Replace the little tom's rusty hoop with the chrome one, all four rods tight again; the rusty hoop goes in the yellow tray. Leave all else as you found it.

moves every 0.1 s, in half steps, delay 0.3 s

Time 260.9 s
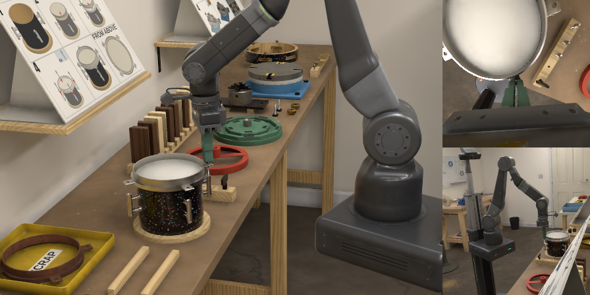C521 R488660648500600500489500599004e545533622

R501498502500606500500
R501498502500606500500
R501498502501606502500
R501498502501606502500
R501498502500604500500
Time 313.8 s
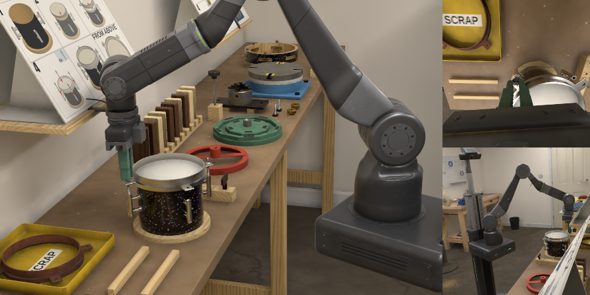C521 R444660625500600500509500600010e519548612

R503498500500394500500
R503498500500394500500
R503498500500402500500
R503498500500438500500
hold
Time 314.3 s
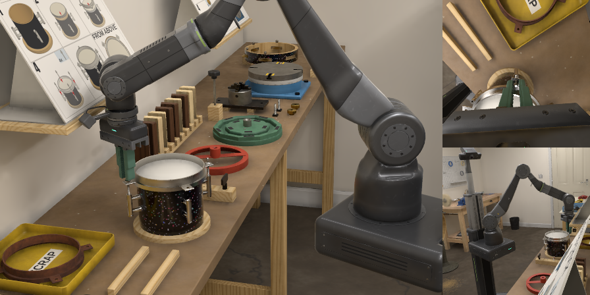C521 R444660625500600500422500562010e519548612

hold
R503498500500500500490
hold
hold
hold
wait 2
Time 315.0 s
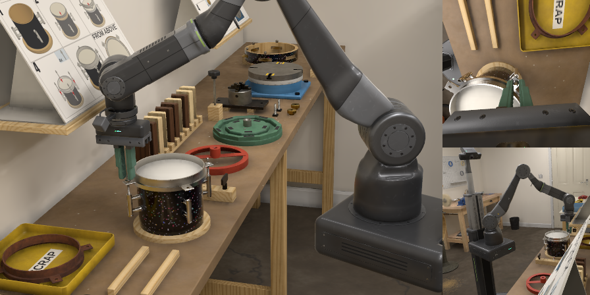C521 R444660625501600500404501529010e519548612

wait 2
R501498502500544503500
R501498502501588502500
R501498502500604500500
R501498502500606500500
R501498502501606502500
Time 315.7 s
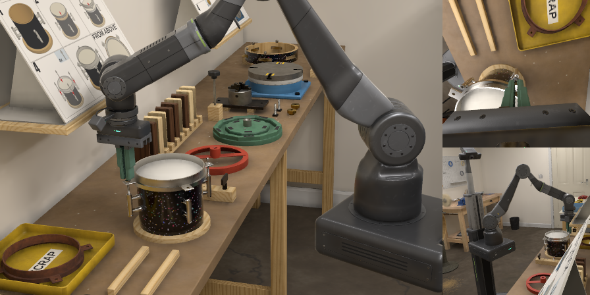C521 R444660625500600500413500549004e519548612

R501498502501606502500
R501498502500606500500
R501498502498606501500
R501498502500606500500
R501498502500606500500
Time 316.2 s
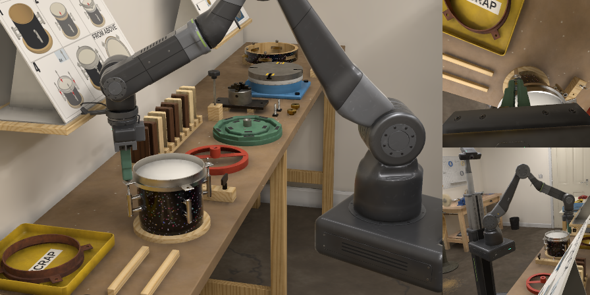C521 R444660625500600500492500600004e519548612

R503498500501606502500
R501498502501606502500
R501498502500606500500
R501498502500606500500
R501498502501606502500
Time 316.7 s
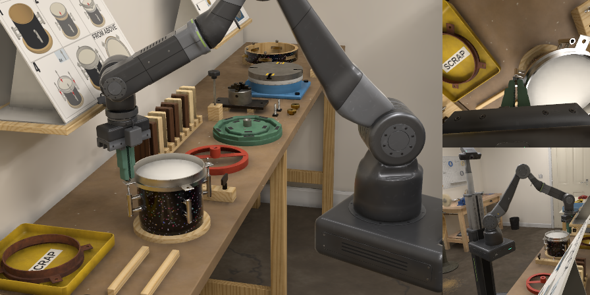C521 R444660625500600501579500562004e519548612

R501498502501598502510
R501498502501562502506
hold
R503500500500504500500
hold
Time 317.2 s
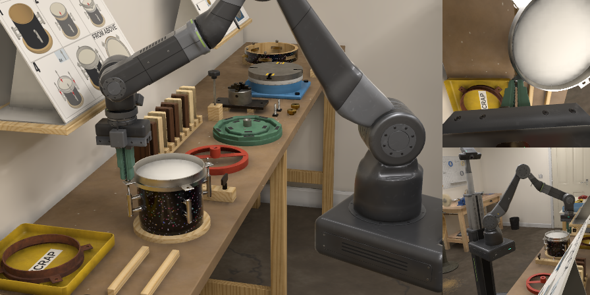C521 R444660625501600500597499474004e519548612

hold
R503498500498492501500
R503498500498456501500
R503498500500416500500
R503498500501398502500
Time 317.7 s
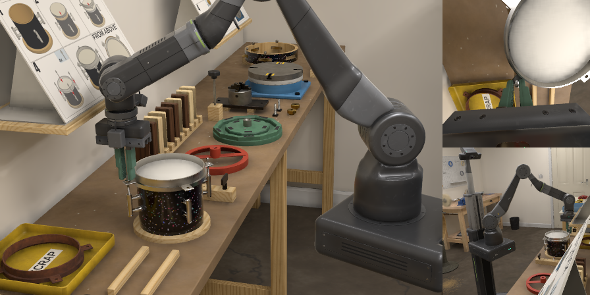C521 R444660625501600500596499471010e519549612

R503498500500396500500
R503496500500394500500
R503498500500394500500
R503498500500394500500
R503498500500394500500
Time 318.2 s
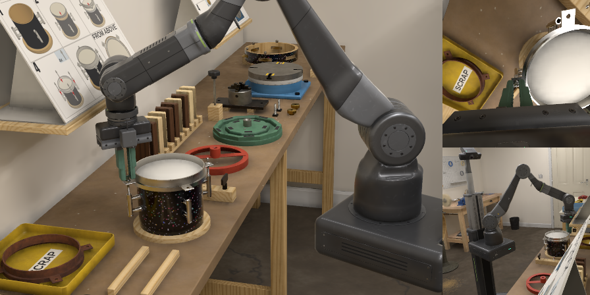C521 R444660625500600500588500548010e519548612

R503498500500394500500
R503498500500394500500
R503498500500396500500
R503498500500396500500
R503498500500394500500
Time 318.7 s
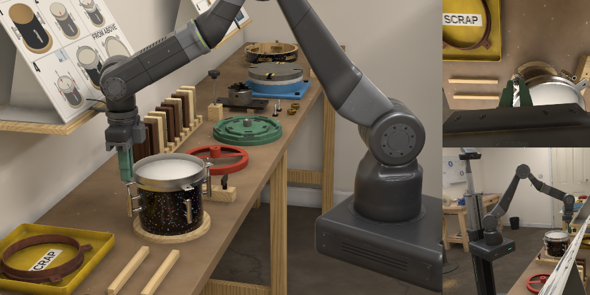C521 R444660625500600500509500600010e519548612

R503498500500394500500
R503498500500394500500
R503498500498402501500
R503498500498438501500
hold
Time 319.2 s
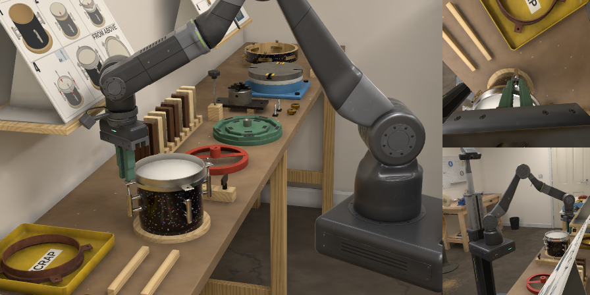C521 R444660625500600500422500563010e519548612

R503498500500496500500
R503498500500500500490
hold
hold
hold
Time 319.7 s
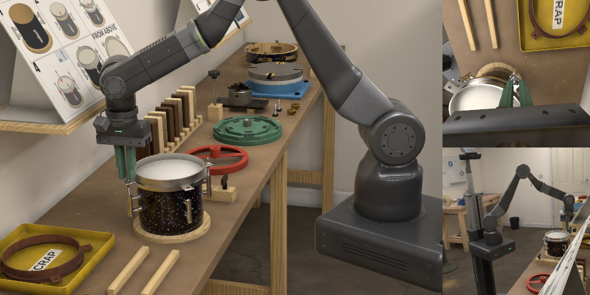C521 R444660625500600499404500529010e519548612

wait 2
R501498502500506500500
R501498502500544500500
R501498502501584502500
R501498502501602502500
R501498502500606500500
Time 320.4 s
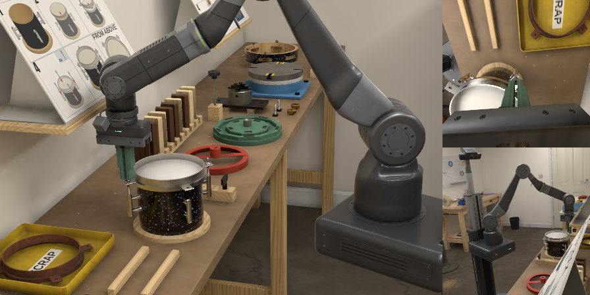C521 R444660625500600499405500531004e519548612

R501498502500606500500
R501498502500606500500
R501498502500606500500
R503498500500606500500
R503498500500604500500
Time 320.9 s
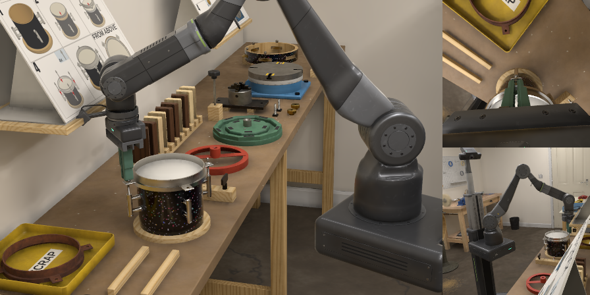C521 R444660625500600500464500593004e519548612

R503498500500604500500
R501498502500606500500
R501498502500606500500
R501498502500606500500
R501498502501606502500
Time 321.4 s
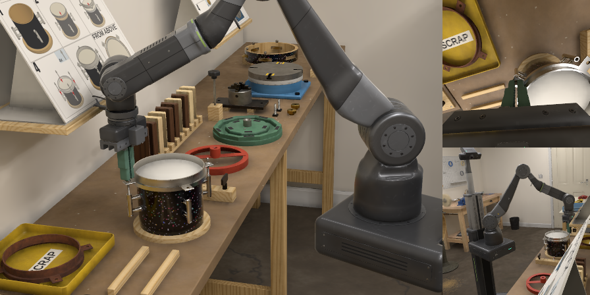C521 R444660625500600500557500582004e519548612

R503498500501606502500
R503498500500598500510
R501498502500562500506
hold
hold
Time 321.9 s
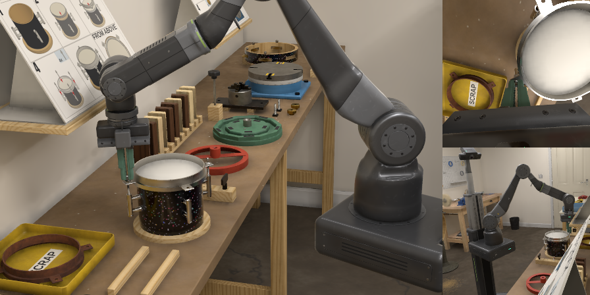C521 R444660625500600501600500498004e519548612

R503498500500500500500
hold
R504498499500492500500
R504500499498456501500
R503498500498418501500
R501498502500398500500
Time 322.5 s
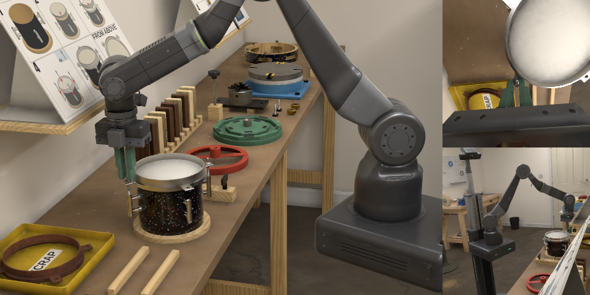C521 R444660625501600500595499470010e519549612

R503498500501394502500
R503498500500394500500
R503498500500394500500
R503498500500394500500
R503498500500394500500
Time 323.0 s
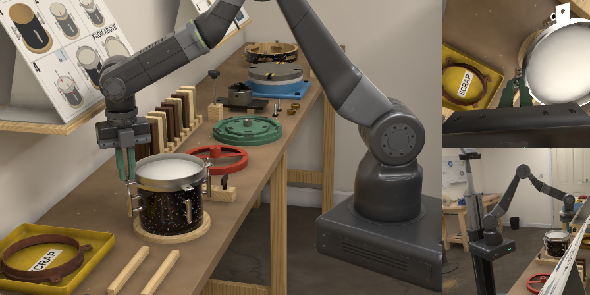C521 R444660625500600500592500539010e519548612

R503498500500396500500
R503498500500396500500
R503498500500394500500
R503498500500394500500
R503498500500394500500
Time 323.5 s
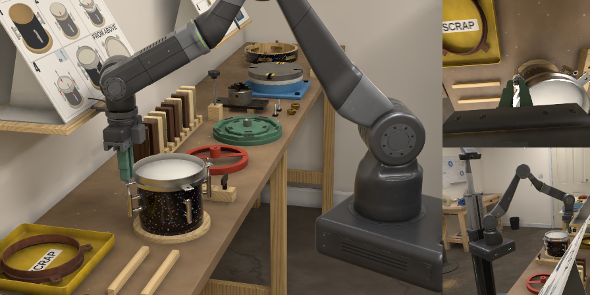C521 R444660625500600500519500598010e519548612

R503498500500394500500
R503498500500394500500
R503498500500402500500
R503498500498438501500
hold
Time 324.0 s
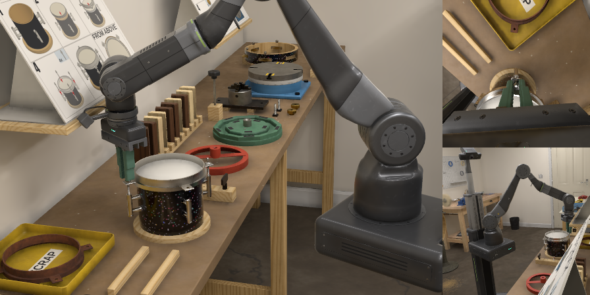C521 R444660625500600500428500570010e519548612

hold
R503498500500500500490
hold
hold
hold
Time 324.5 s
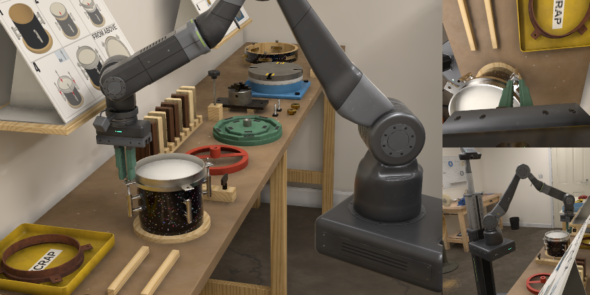C521 R444660625500600499405500530010e519548612

hold
hold
R501498502501544502500
R501498502501588502500
R501498502500604500500
R501498502500606500500
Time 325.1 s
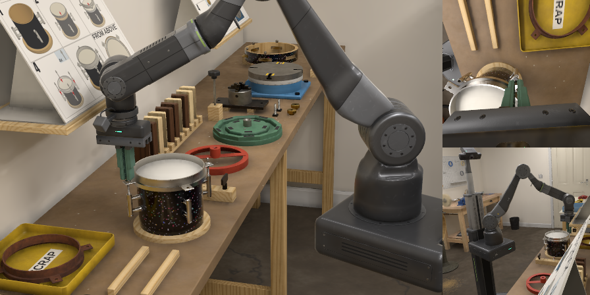C521 R444660625500600499406500533004e519548612

R501498502500606500500
R501498502500606500500
R503498500500606500500
R503498500500606500500
R503498500500604500500
